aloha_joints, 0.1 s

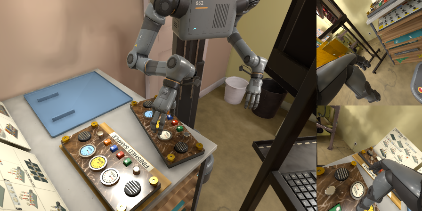R joints -3 28 -19 121 -10 -95 68, 480 -310 994, 0 -1 -100, 69 -72 0, 96, tips 17 -13 122, 29 106 123, 6 107 124, -13 40 66. L joints -52 17 -9 132 32 -46 -37, 252 250 842, 0 0 -100, -87 50 0, 80, tips 17 2 123, 28 -94 124, 6 -95 125, -17 -96 121. Torso joints 798. Base. Camera 1065 -492 1533, -77 20 -60, 24 97 1
[-0.911, 0.302, -0.158, 2.299, 0.561, -0.810, -0.643, 0.83, 0.017, 0.002, 0.123, 0.028, -0.094, 0.124, 0.006, -0.095, 0.125, -0.017, -0.096, 0.121, -0.048, 0.486, -0.326, 2.113, -0.168, -1.663, 1.193, 1.00, 0.017, -0.013, 0.122, 0.029, 0.106, 0.123, 0.006, 0.107, 0.124, -0.013, 0.040, 0.066, 0.798, 0.000, 0.000, 0.000]

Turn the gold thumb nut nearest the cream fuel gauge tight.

[-0.913, 0.301, -0.160, 2.301, 0.557, -0.811, -0.642, 0.84, 0.016, 0.001, 0.123, 0.028, -0.094, 0.124, 0.006, -0.095, 0.125, -0.016, -0.095, 0.121, -0.044, 0.556, -0.210, 2.173, -0.022, -1.640, 1.037, 1.00, 0.017, -0.013, 0.122, 0.029, 0.106, 0.123, 0.006, 0.107, 0.124, -0.013, 0.040, 0.066, 0.798, 0.000, 0.000, 0.000]
